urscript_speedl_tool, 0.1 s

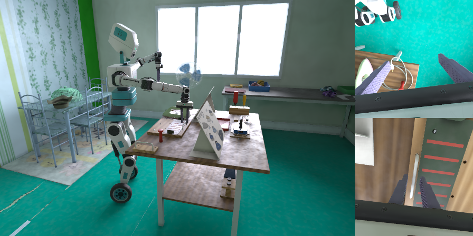R 58 604 1696, 0 100 0, -96 0 28, 32. L -199 369 2365, 0 100 0, -2 0 100, 128. Base. Camera 679, 0 32 95, 100 0 0

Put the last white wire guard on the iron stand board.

speedl(in_tool([0.019, 0.004, -0.180, 0.01, 0.00, -0.04]), a=5) # right
rq_move(192) # right
speedl(in_tool([0.000, 0.000, 0.000, 0.00, 0.00, 0.00]), a=5) # left
rq_move(0) # left
set_base([0.000, 0.000, 0.00])
